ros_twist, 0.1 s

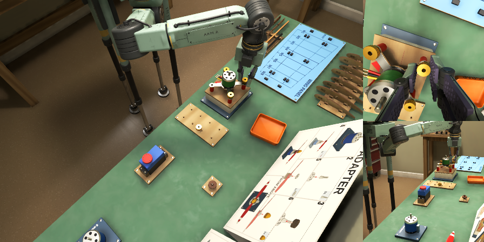R 701 108 967, 0 0 -100, 86 52 0, 20. Camera 1095 -364 1648, -47 24 -85, 56 83 -8

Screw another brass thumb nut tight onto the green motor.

twist: {linear: {x: 0.000, y: 0.000, z: 0.000}, angular: {x: -0.02, y: -0.01, z: -2.11}}
gripper: {position: 0.015}
